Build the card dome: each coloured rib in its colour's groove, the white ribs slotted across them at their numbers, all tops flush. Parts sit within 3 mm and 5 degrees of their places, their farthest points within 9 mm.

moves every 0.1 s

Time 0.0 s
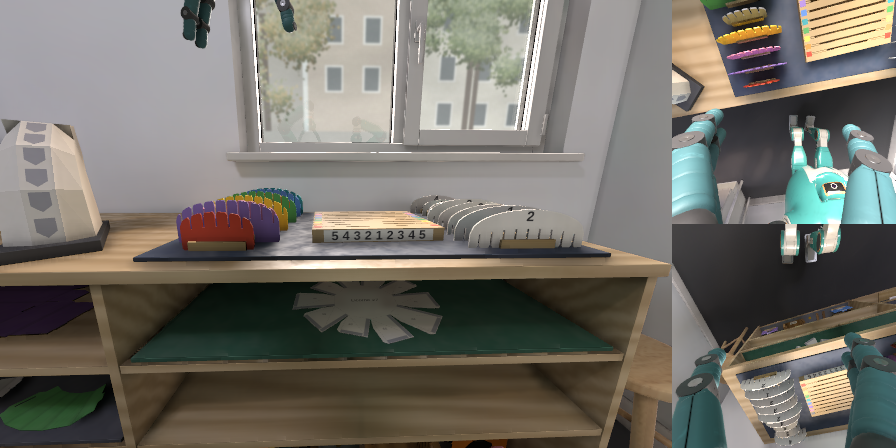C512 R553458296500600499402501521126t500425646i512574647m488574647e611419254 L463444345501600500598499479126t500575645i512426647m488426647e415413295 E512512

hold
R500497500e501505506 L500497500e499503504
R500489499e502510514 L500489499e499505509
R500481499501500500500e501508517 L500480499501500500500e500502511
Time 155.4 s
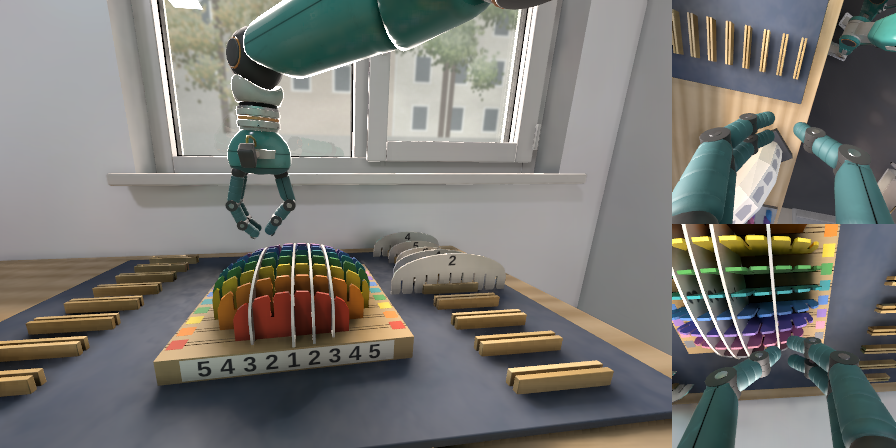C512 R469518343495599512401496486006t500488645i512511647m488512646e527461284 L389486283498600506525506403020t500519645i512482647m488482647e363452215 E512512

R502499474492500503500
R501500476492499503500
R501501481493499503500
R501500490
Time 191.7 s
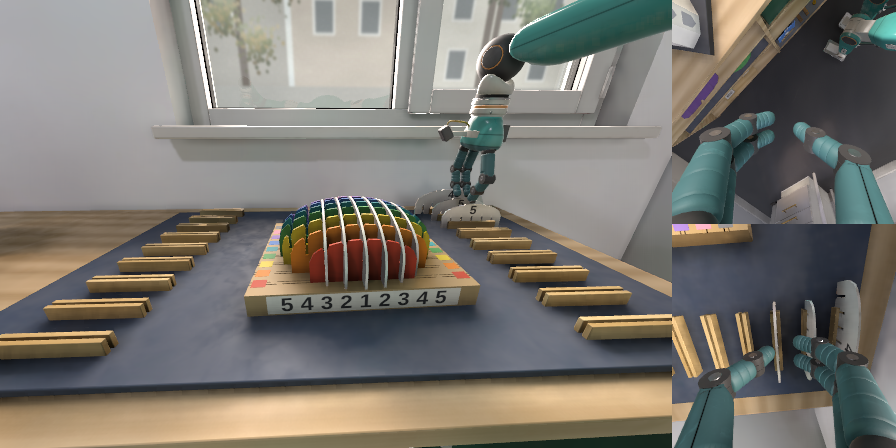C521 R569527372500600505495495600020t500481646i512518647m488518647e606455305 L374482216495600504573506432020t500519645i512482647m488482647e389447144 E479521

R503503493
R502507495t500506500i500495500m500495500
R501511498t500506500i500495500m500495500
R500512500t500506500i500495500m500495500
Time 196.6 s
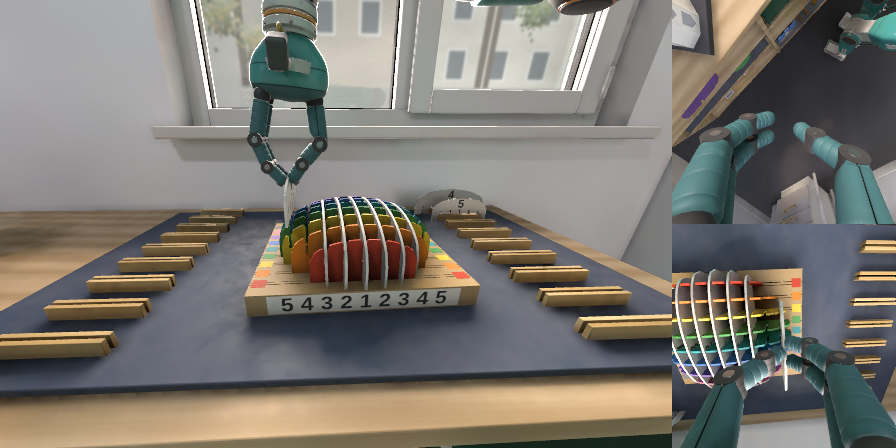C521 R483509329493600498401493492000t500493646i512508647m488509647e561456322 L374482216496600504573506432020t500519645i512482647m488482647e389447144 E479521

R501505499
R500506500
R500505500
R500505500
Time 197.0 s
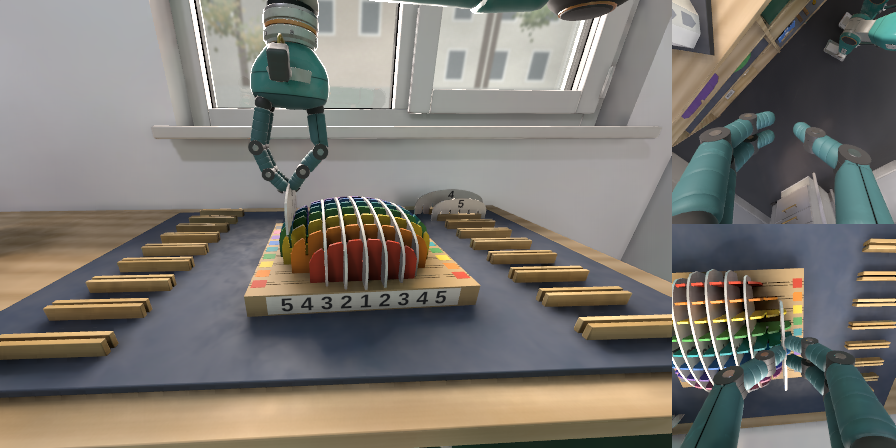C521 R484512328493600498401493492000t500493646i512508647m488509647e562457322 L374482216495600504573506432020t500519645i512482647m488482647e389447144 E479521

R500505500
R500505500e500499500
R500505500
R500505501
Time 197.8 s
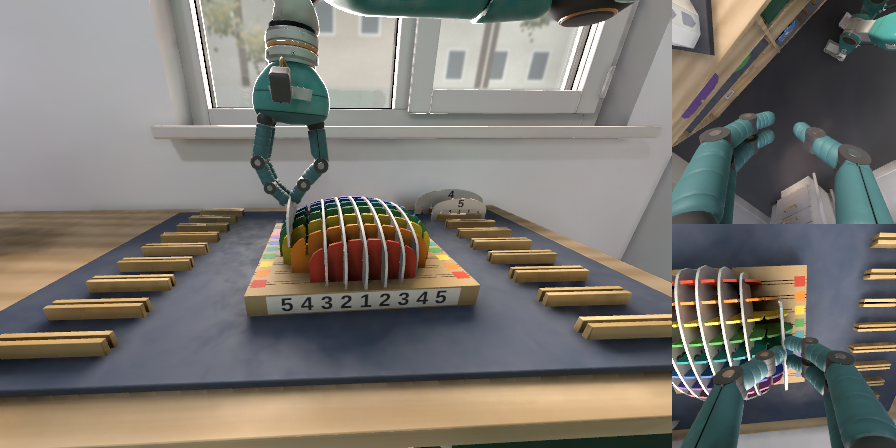C521 R484516328493600498401493492000t500493646i512508647m488509647e562458322 L374482216495600504573506432020t500519645i512482647m488482647e389447144 E479521

hold
hold
hold
R499501500501501500500
R499502500
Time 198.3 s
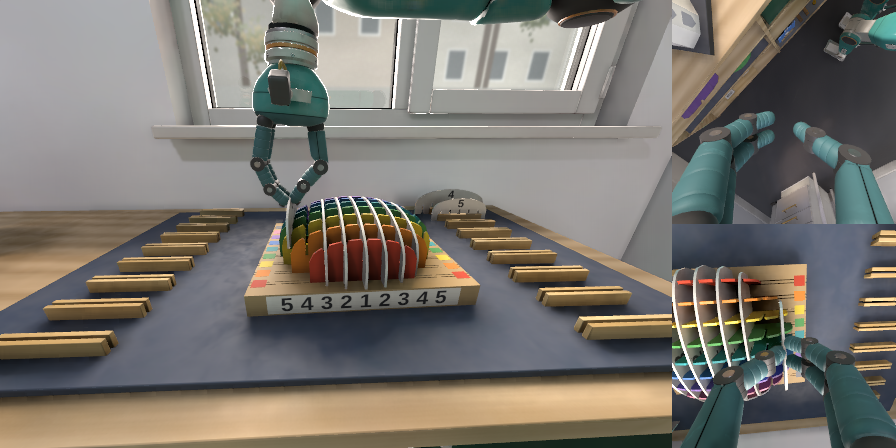C521 R483517328493600499400493493000t500493646i512508647m488509647e562459322 L374482216495600504573506432020t500519645i512482647m488482647e389447144 E479521

R500503500
R500505500
R500505500
R500505500
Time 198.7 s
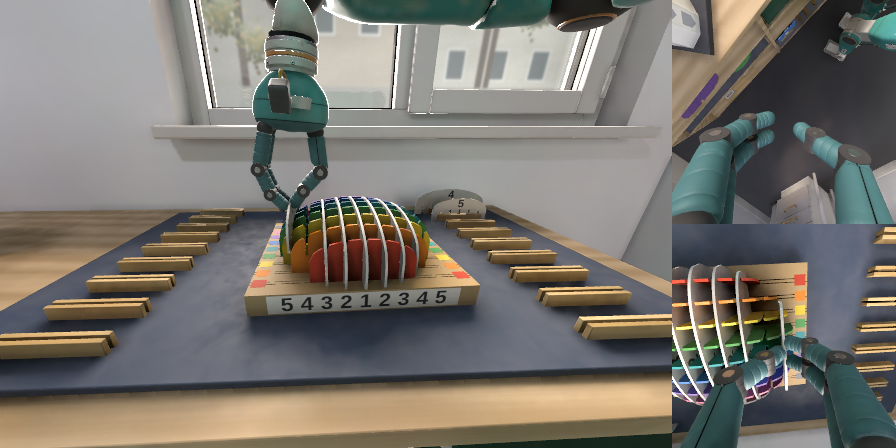C521 R483518329493600499400493493000t500493646i512508647m488509647e562459322 L374482216495600504573506432020t500519645i512482647m488482647e389447144 E479521

R500505500
R500505500
R500505500
R500505500
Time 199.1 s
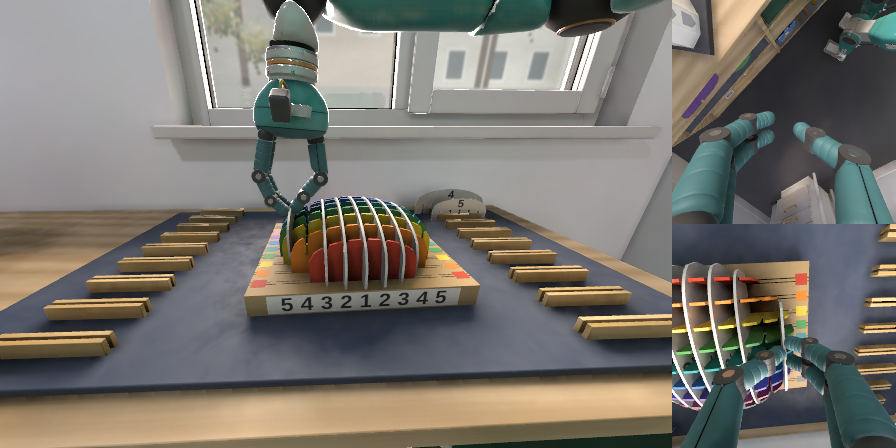C521 R483520328493600499400493493000t500493646i512508647m488509647e562460323 L374482216495600504573506432020t500519645i512482647m488482647e389447144 E479521

R500505500
R500505500
hold
hold
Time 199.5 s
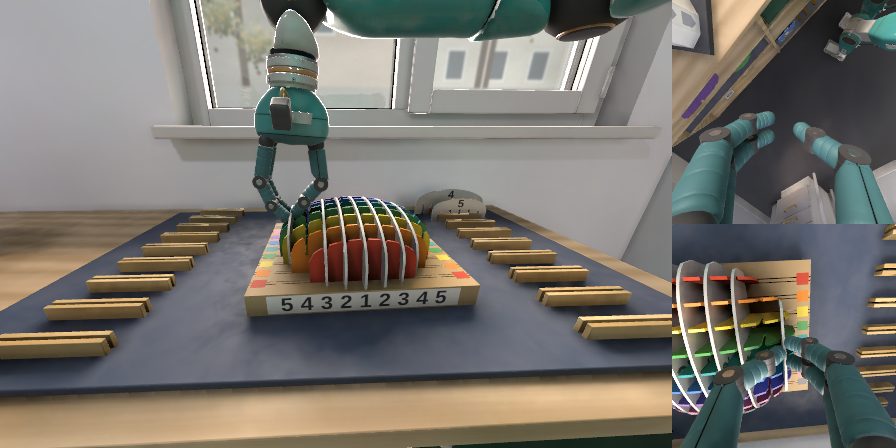C521 R483522328494600499400493493000t500493646i512508647m488509647e562461323 L374482216495600504573506432020t500519645i512482647m488482647e389447144 E479521

hold
Rt500506498i500494497m500495498
Rt500502499i500498499m500498499
Rt500499500i500501500m500501500
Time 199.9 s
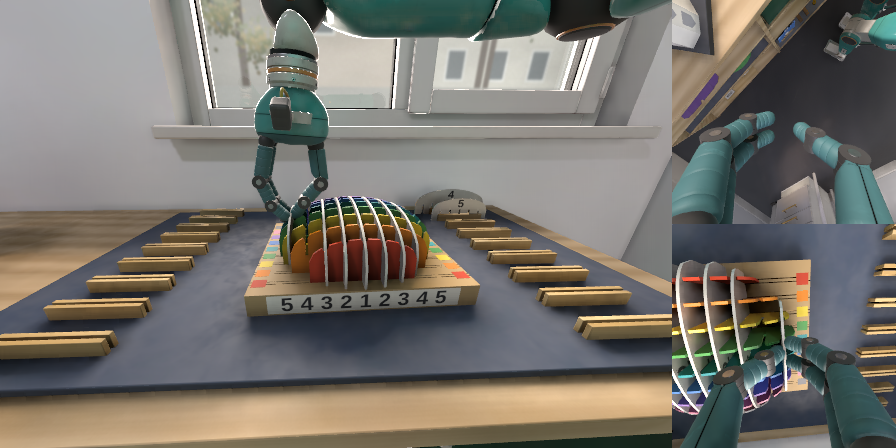C521 R483522328493600499400493493000t500492646i512509647m488509647e562461323 L374482216495600504573506432020t500519645i512482647m488482647e389447144 E479521

Rt500498500i500502500m500503500
Rt500497500i500504500m500504500
Ri500503500
Rt500497500i500502500m500501500
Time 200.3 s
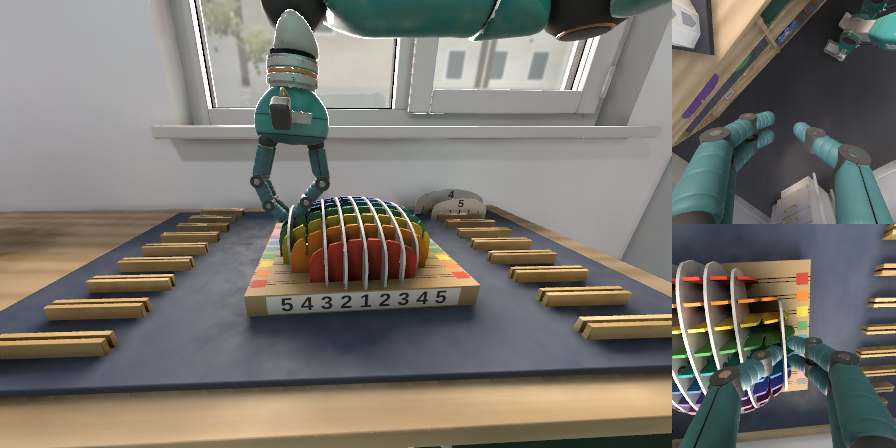C521 R483522328493600499400493493006t500489646i512512647m488512647e562461323 L374482216495600504573506432020t500519645i512482647m488482647e389447144 E479521

Ri500499500m500499500
R500498500i500499500
R500491500
R500485500
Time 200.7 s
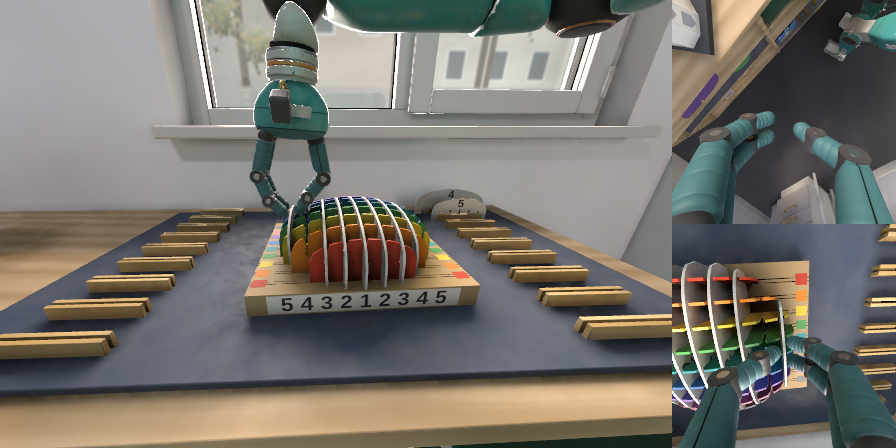C521 R483519329493600499400493493007t500488646i512511647m488511647e562461322 L374482216495600504573506432020t500519645i512482647m488482647e389447144 E479521

R500489500
hold
hold
R498501501500500493500
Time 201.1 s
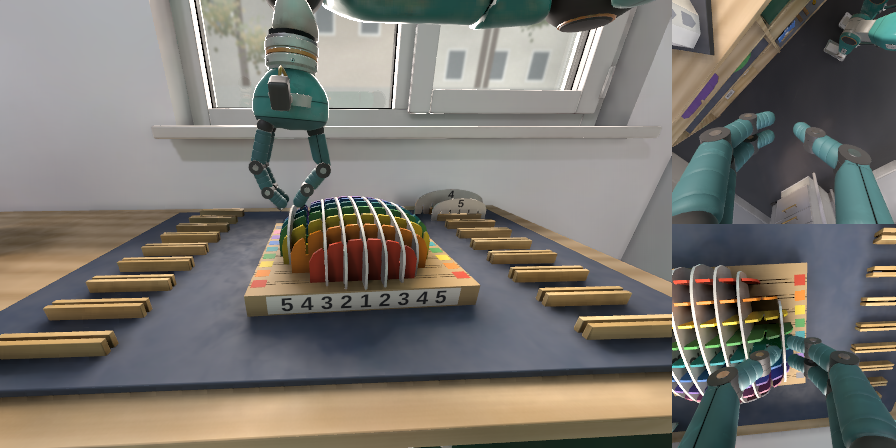C521 R484518329495600499400495493006t500488646i512511647m488511647e562459322 L374482216495600504573506432020t500519645i512482647m488482647e389447144 E479521

R497503503501500486500
R496503503502500484500
R497503503502500484500
R498503503501500484500
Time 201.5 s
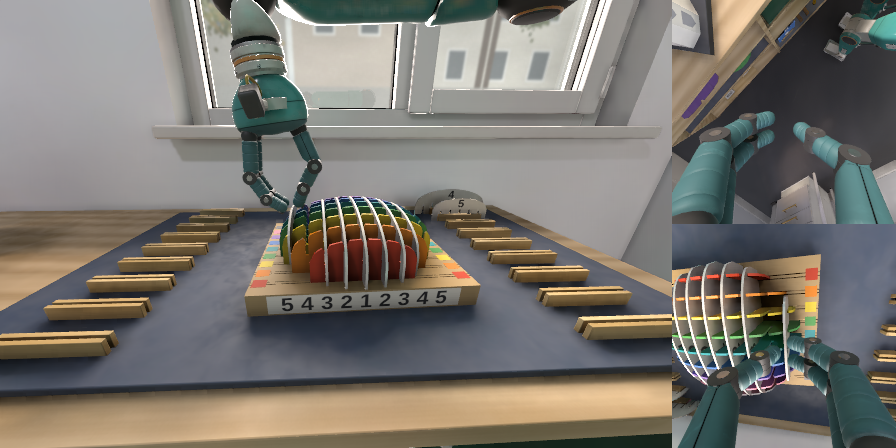C521 R483519330518598501402518493006t500488646i512511647m488511647e548458322 L374482216495600504573506432020t500519645i512482647m488482647e389447144 E479521

R498503503501500485500
R498502502501500490500
hold
hold
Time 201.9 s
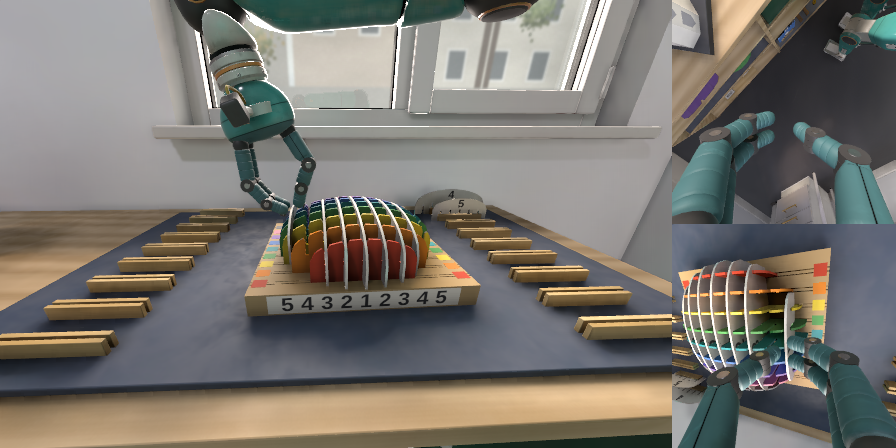C521 R482519331530595502405530493006t500488646i512511647m488511647e539458321 L374482216495600504573506432020t500519645i512482647m488482647e389447144 E479521

hold
R501500500
R502501500
R502502500
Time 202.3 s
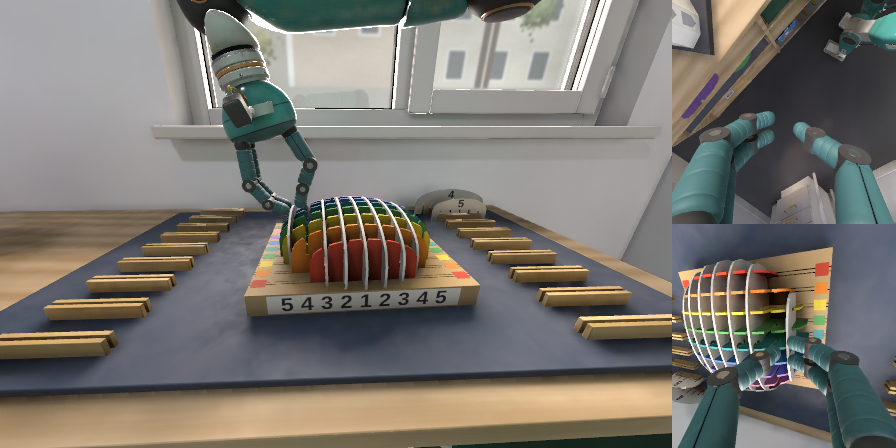C521 R483519331530596502405530493006t500488646i512511647m488511647e540458321 L374482216496600504573506432020t500519645i512482647m488482647e389447144 E479521

R502502500
hold
R501502500e501497500
R500502500
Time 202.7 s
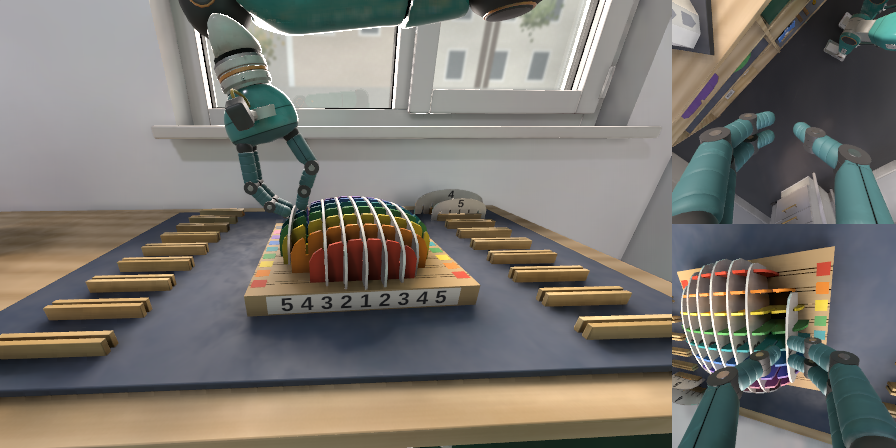C521 R483520331529596502405529493006t500488646i512511647m488511647e540457321 L374482216496600504573506432020t500519645i512482647m488482647e389447144 E479521

R500501500
hold
hold
R499498500
R498496500500500501500
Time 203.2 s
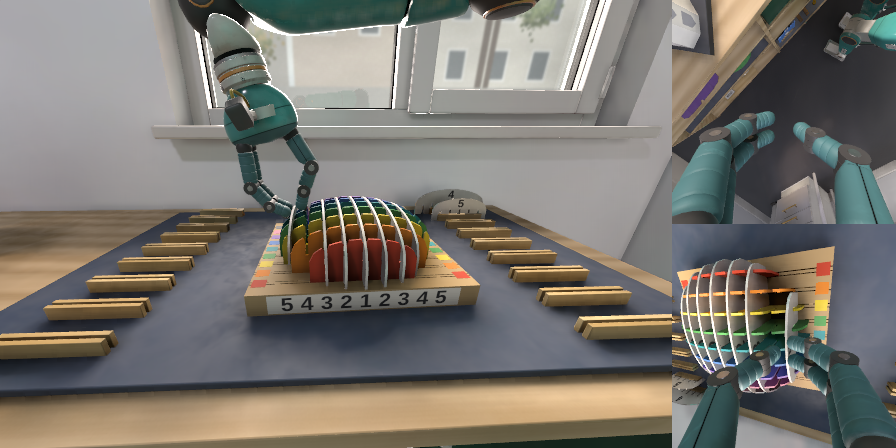C521 R483520331529596502405529493006t500488646i512511647m488511647e540457321 L374482216495600504573506432020t500519645i512482647m488482647e389447144 E479521

R498494500500500503500
R499493501500500507500
R499494503499500511500
R498496504499500514500
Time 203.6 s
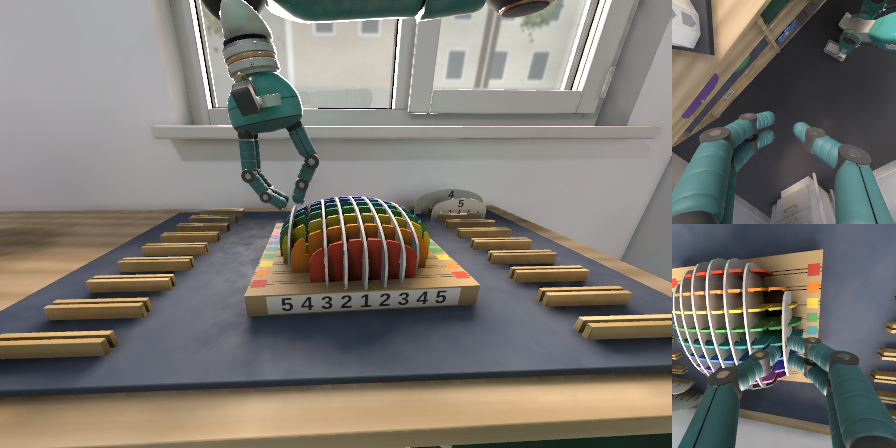C521 R482517331517598501402517493006t500488646i512511647m488511647e545456322 L374482216496600504573506432020t500519645i512482647m488482647e389447144 E479521

R498499504499500515500
R498500504499499515500
R498500504498499516500
R498500503498500515500
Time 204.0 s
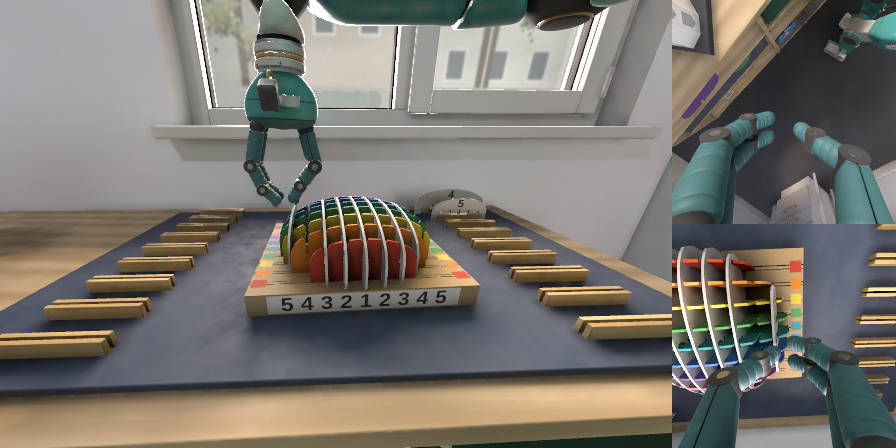C521 R481518333494600499400494492006t500488646i512511647m488511647e556459323 L374482216496600504573506432020t500519645i512482647m488482647e389447144 E479521

R499500502499500509500
hold
R499500500
hold
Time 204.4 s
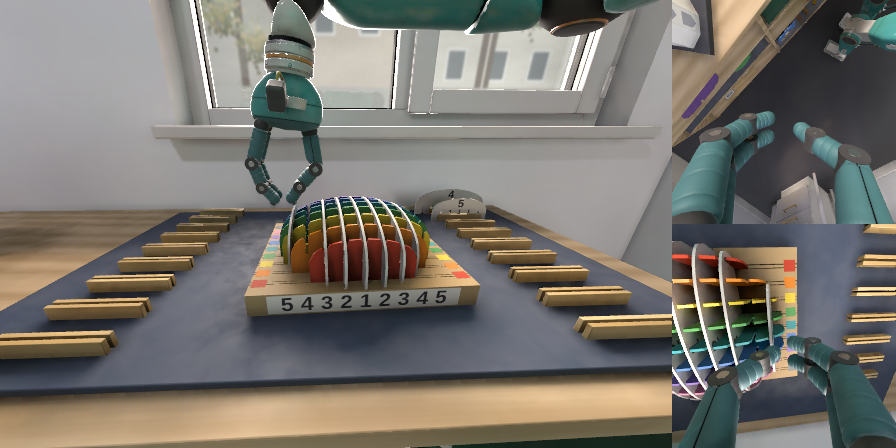C521 R480518333489599499401489492006t500488646i512511647m488511647e560460323 L374482216496600504573506432020t500519645i512482647m488482647e389447144 E479521

hold
R501500500500501500500
R501500500
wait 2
R501501500
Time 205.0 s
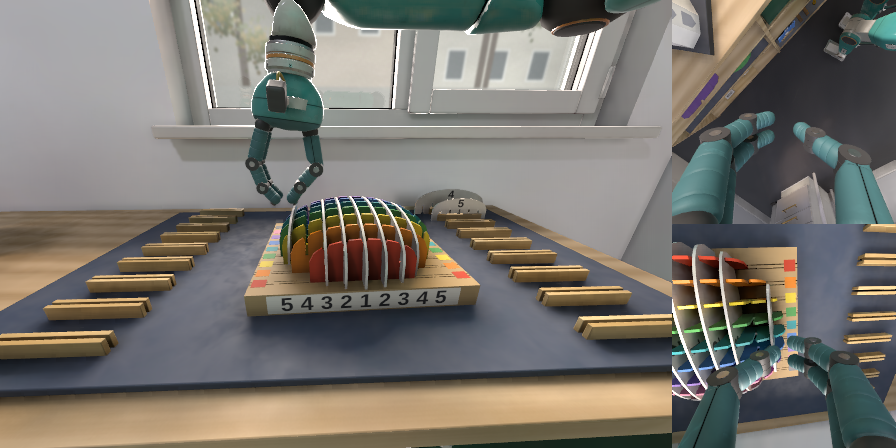C521 R480518333489599499401489493006t500488646i512511647m488511647e561460323 L374482216495600504573506432020t500519645i512482647m488482647e389447144 E479521

R500502500
R500502500
R500503500
R500503500
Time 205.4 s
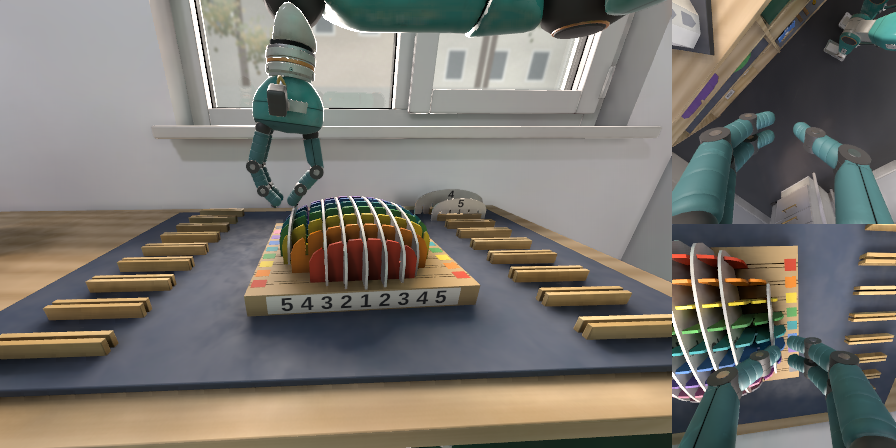C521 R480519333489599499401489493006t500488646i512511647m488511647e561461323 L374482216495600504573506432020t500519645i512482647m488482647e389447144 E479521

R500503500
R500502500
R500503500
R499503500
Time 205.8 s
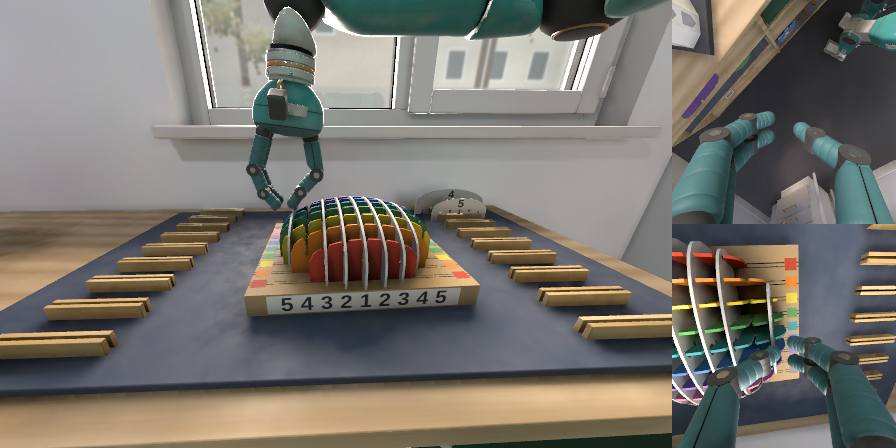C521 R480520333489599499401489493006t500488646i512511647m488511647e561461323 L374482216495600504573506432020t500519645i512482647m488482647e389447144 E479521

R499503500t500500499
R500502500
R500502500
R500502500t500499500
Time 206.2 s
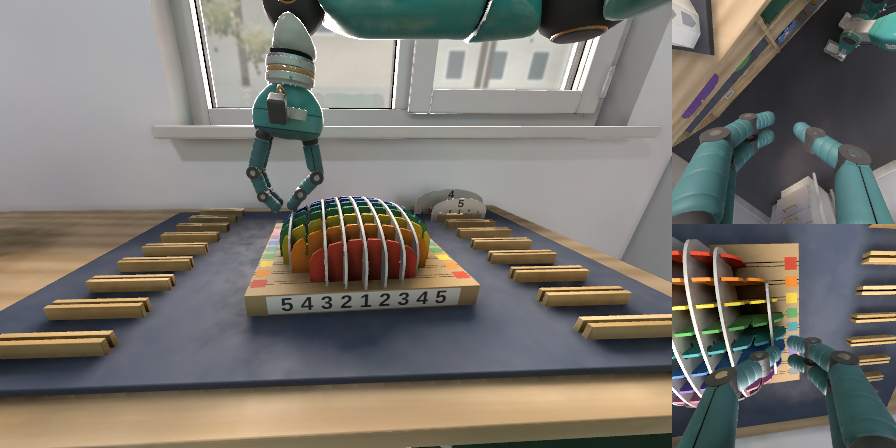C521 R480521333489599499401489493006t500488645i512511647m488511647e560462323 L374482216495600504573506432020t500519645i512482647m488482647e389447144 E479521

R500503500
hold
hold
hold
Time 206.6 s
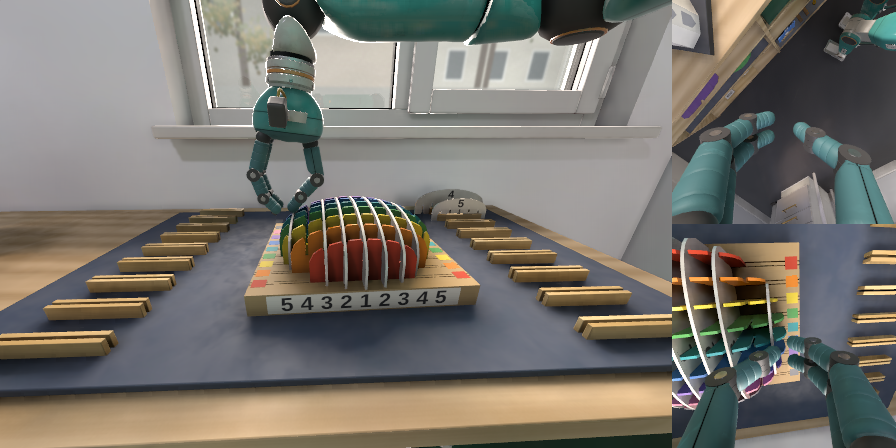C521 R480521333489599499401489493007t500488645i512511647m488511647e561462323 L374482216495600504573506432020t500519645i512482647m488482647e389447144 E479521

hold
R500498500t500499501i500501500m500501500
R500487500500501500500t500493501i500507500m500507500
R503476502500504500500e501484500
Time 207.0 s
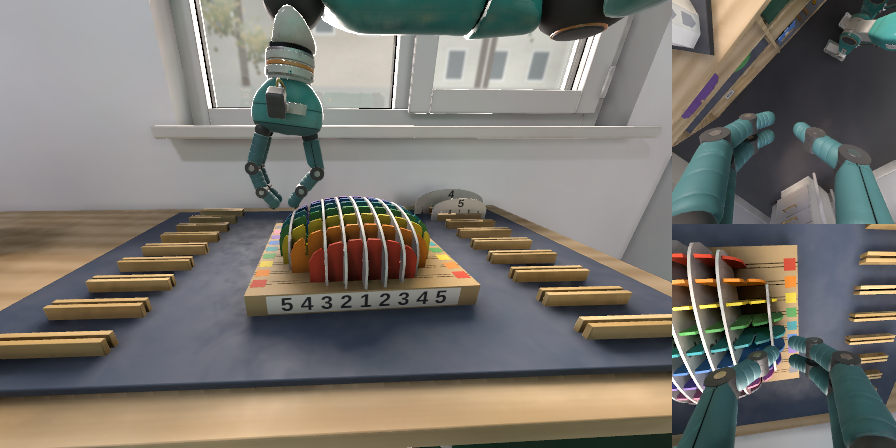C521 R480517333489599499401489494013t500484646i512514647m488514647e561461323 L374482216495600504573506432020t500519645i512482647m488482647e389447144 E479521

R515474508500510499500t500495500
R528479514499516499500
R536488519499519500500
R540496522500520500500
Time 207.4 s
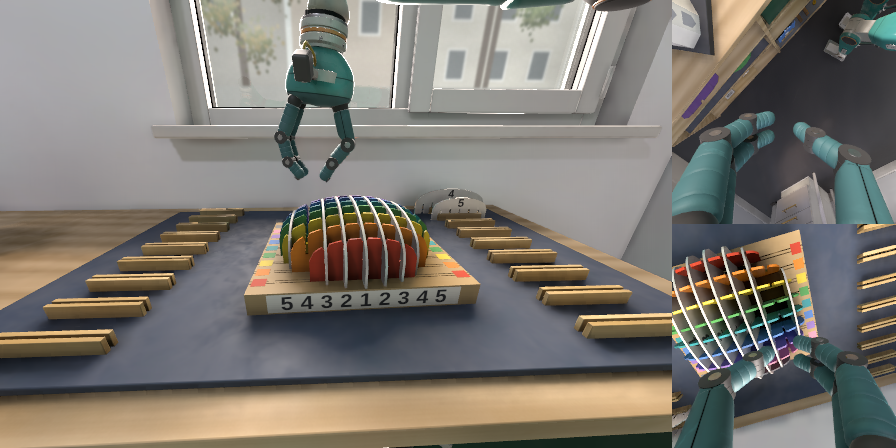C521 R493510340490599501402490518020t500481646i512518647m488518647e569455321 L374481216495600504573506432020t500519645i512482647m488482647e389447144 E479521

R541500522499519499500
R541501522499519499500
R541501523499520499500e528493490
R542501523500520499500e525492490
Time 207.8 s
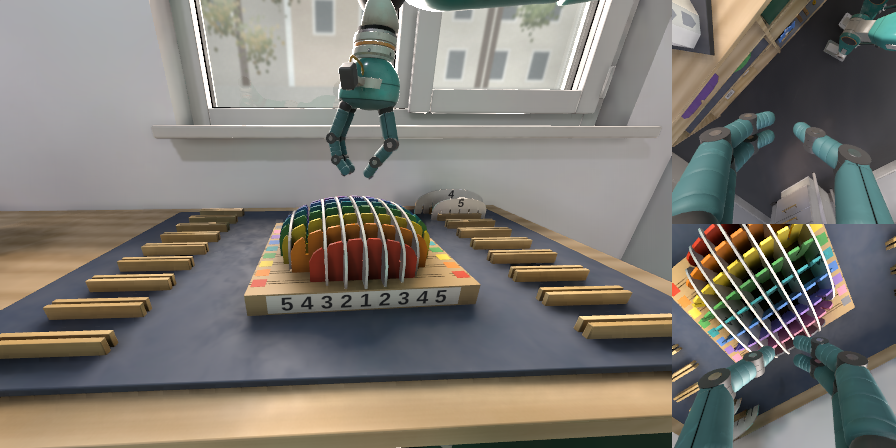C521 R511510350492600503412491546020t500481646i512518647m488518647e582454318 L374482216496600504573506432020t500519645i512482647m488482647e389448144 E479521

R542500522500519499500
R542502522499519499500
R541500523499519499500
R541500522500519499500
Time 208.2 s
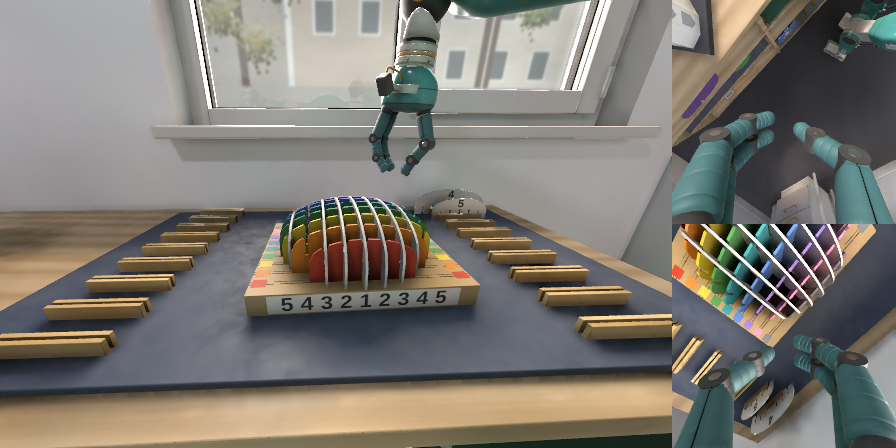C521 R529511359494600504428493569020t500481646i512518647m488518647e592453313 L374482216496600504573506432020t500519645i512482647m488482647e389447144 E479521

R541500522500519499500
R542501523500520499500
R541501523500520499500
R541501522500519499500
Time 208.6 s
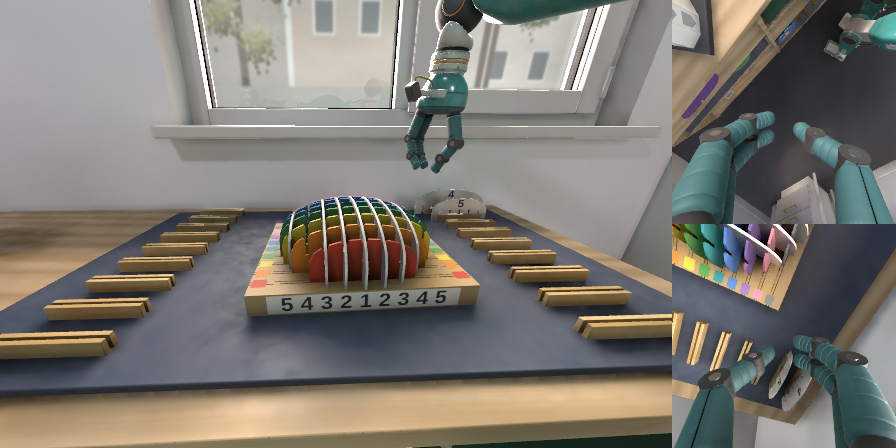C521 R545511368496600505448494585020t500481646i512518647m488518647e598453310 L374482216496600504573506432020t500519645i512482647m488482647e389447144 E479521

R541500522499519499500e506496495
R541500523499519499500
R541502523500520499500
R538508521500519499500
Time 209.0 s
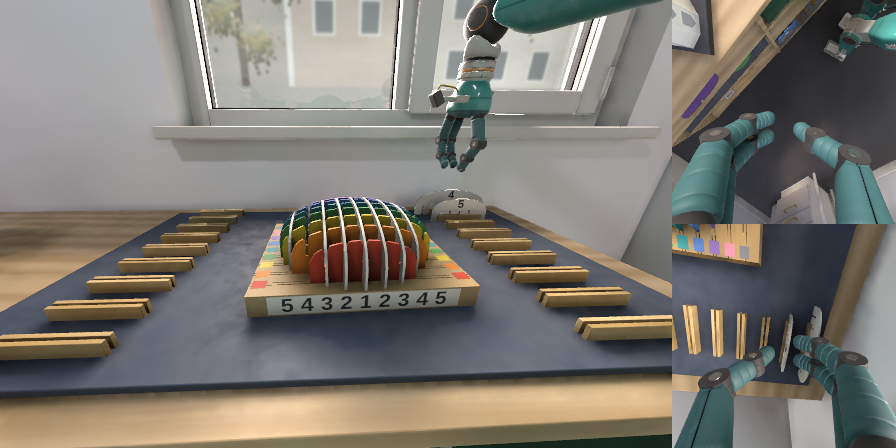C521 R563512378499600505475495597020t500481646i512518647m488518647e599453309 L374482216496600504573506432020t500519645i512482647m488482647e389448144 E479521

R529519517500518499500
R518532510500515499500
R509534505500509499500
R503526502
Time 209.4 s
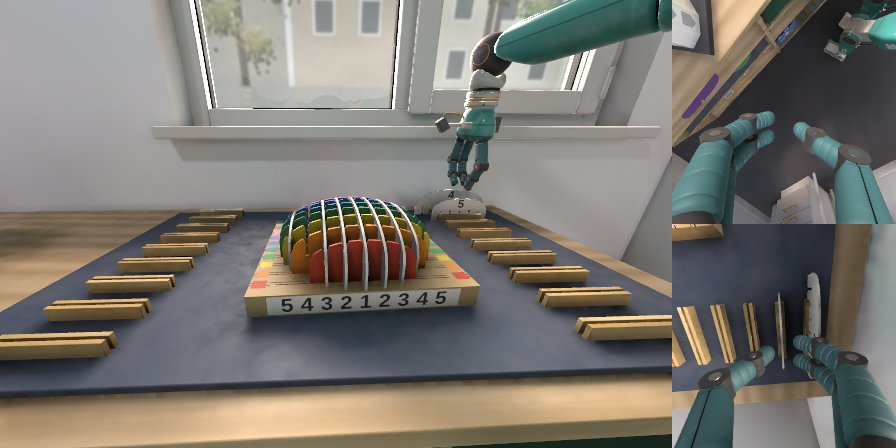C521 R572523382501600504496496600020t500481646i512518647m488518647e598458310 L374482216496600504573506432020t500519645i512482647m488482647e389447144 E479521

R500515500
hold
hold
hold
R500505500500500501500t500505500i500495500m500495500
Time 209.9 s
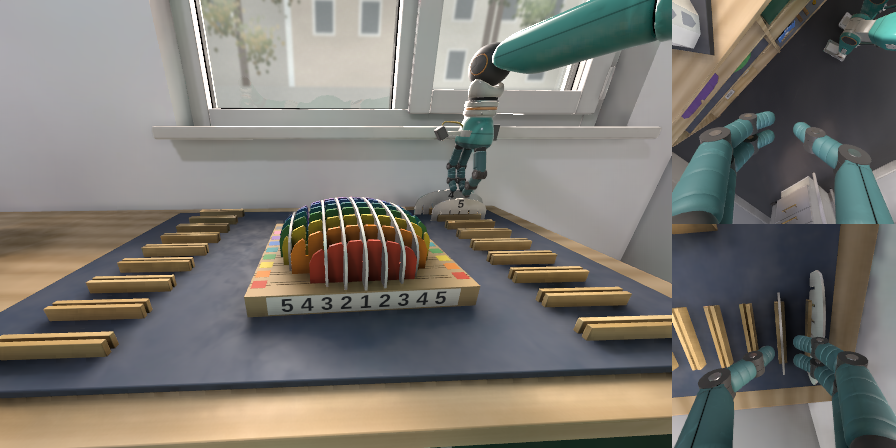C521 R572526383501600505496495600020t500481646i512518647m488518647e598459311 L374482216495600504573506432020t500519645i512482647m488482647e389448144 E479521

R500511499t500506500i500494500
R500512499m500494500
R499509500501500500500t500506500i500494500m500494500
R500506500t500506500i500494500m500494500
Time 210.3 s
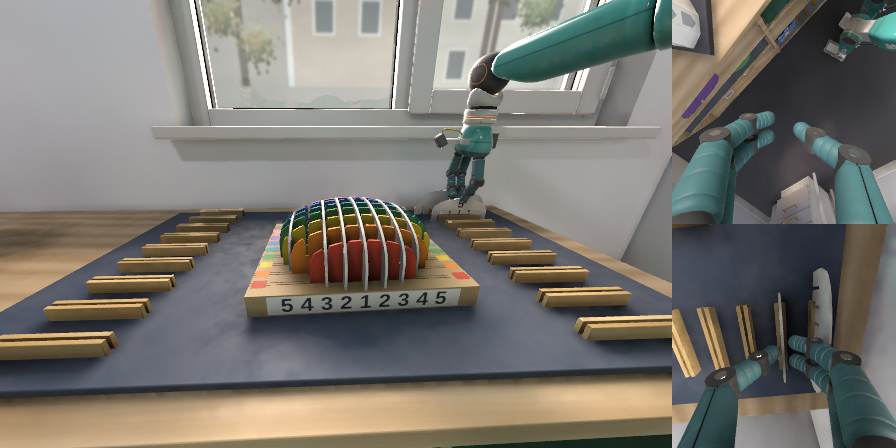C521 R572531382501600505496495600008t500487646i512512647m488512647e598461310 L374482216495600504573506432020t500519645i512482647m488482647e389447144 E479521

R500503500t500506500i500494500m500494500
Rt500506500i500494500m500494500
Rt500502499i500498499m500498499
R500501500t500505497i500496498m500496498
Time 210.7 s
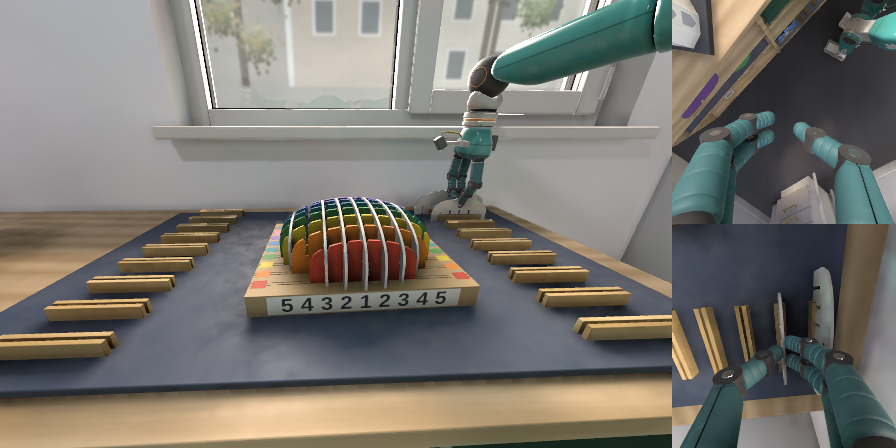C521 R572531382501600506496495600000t500491646i512508647m488508647e598461310 L374482216495600504573506432020t500519645i512482647m488482647e389447144 E479521

Rt500509495i500494496m500494496
hold
Rt500509496i500493497m500493497
R500494500
R500483500
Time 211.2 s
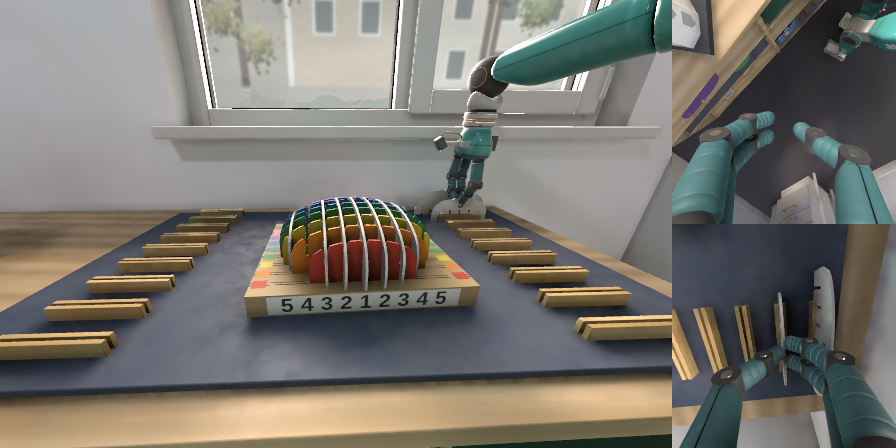C521 R572531382501600505496495600000t500492645i512508646m488508646e599461310 L374482216495600504573506432020t500519645i512482647m488482647e389447144 E479521

R500469500e501484499
R500456500
R499451497500499500500
R495455494500497500500
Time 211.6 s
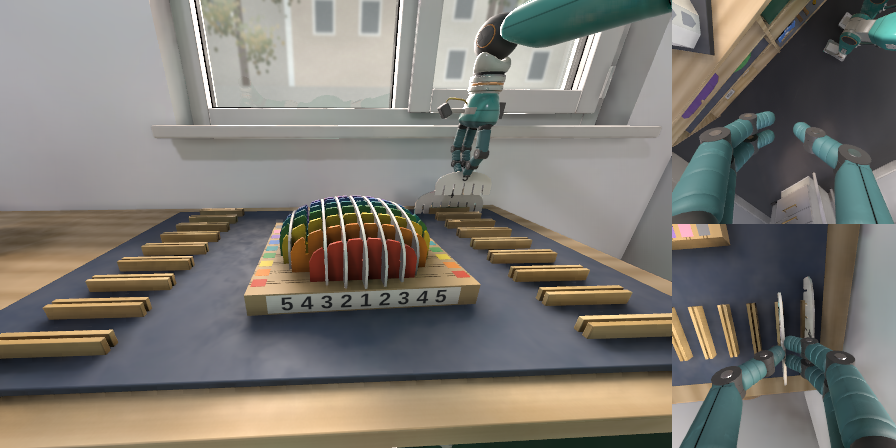C521 R572514382500600506496494600000t500492645i512508646m488508646e599454309 L374482216495600504573506432020t500519645i512482647m488482647e389447144 E479521

R492466490500493500500
R489476487499486500500
R487485485499482500500
R484490483500481500500
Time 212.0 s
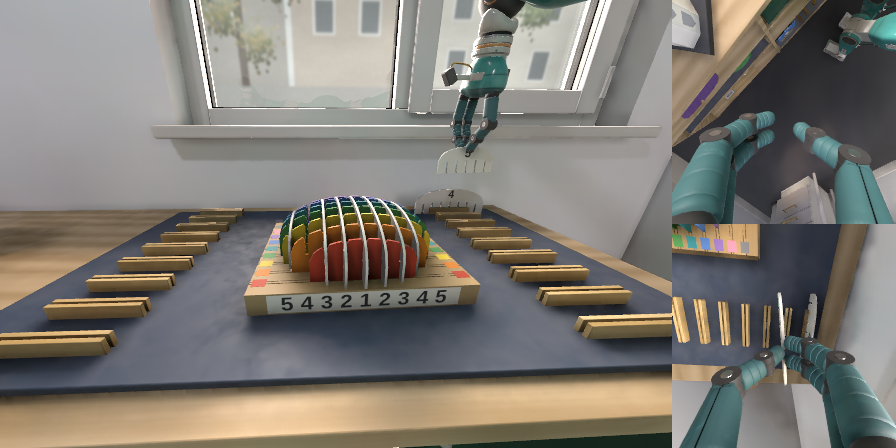C521 R568503378499600505481495598000t500492645i512508646m488508646e601449307 L374482216495600504573506432020t500519645i512482647m488482647e389447144 E479521

R483495481500481500500
R483498481500481500500
R483500481500480500500
R483500481500481500500e504494495
